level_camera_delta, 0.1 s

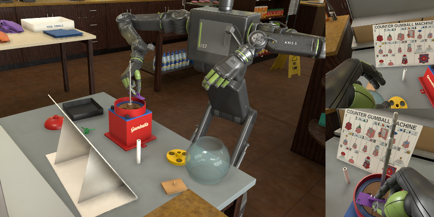R -92 504 1226, 34 87 -36, -74 1 -67, 0, tips 14 41 124, 16 58 124, 6 43 69, -9 40 61, -20 39 54. L 192 379 1033, -40 86 31, 61 -1 79, 31, tips 15 -24 124, 23 -69 125, 6 -70 125, -10 -40 66, -21 -39 59. Base. Camera 722, 2 43 90, 100 -5 0

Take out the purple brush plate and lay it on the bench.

R496485531500494500500t501507498i501495498m500500498r500500498l500500498 L501500500500500500500t500500500i500500500r500500500l500500500 B500500500
